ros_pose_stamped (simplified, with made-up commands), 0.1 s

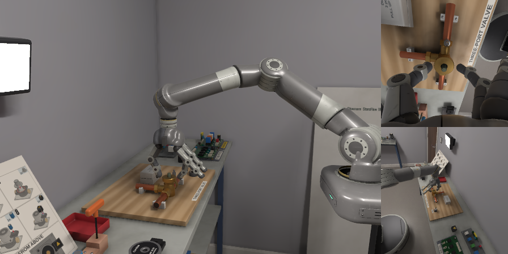R 701 -27 969, 0 0 -100, -100 4 0, 58, tips 0 -42 175, 30 124 157, 0 40 178, -30 125 157. Base. Camera 443 1036 1379, 16 -96 -21, -99 -16 -1
pose: {position: {x: 0.7014, y: -0.0270, z: 0.9688}, orientation: {x: -0.693, y: 0.721, z: 0.000, w: 0.001}}
gripper: {position: 0.0580}
thumb: {thumb_x: 0.0000, thumb_y: -0.0415, thumb_z: 0.1754}
index: {index_x: 0.0303, index_y: 0.1244, index_z: 0.1573}
middle: {middle_x: 0.0000, middle_y: 0.0398, middle_z: 0.1782}
ring: {ring_x: -0.0303, ring_y: 0.1246, ring_z: 0.1571}
base: {forward: 0.0000, left: 0.0000, turn_left: 0.000}

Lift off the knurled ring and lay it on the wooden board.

pose: {position: {x: 0.7018, y: -0.0268, z: 0.9679}, orientation: {x: -0.520, y: 0.854, z: 0.000, w: 0.001}}
gripper: {position: 0.0589}
thumb: {thumb_x: 0.0000, thumb_y: -0.0419, thumb_z: 0.1754}
index: {index_x: 0.0303, index_y: 0.1245, index_z: 0.1576}
ring: {ring_x: -0.0303, ring_y: 0.1240, ring_z: 0.1570}
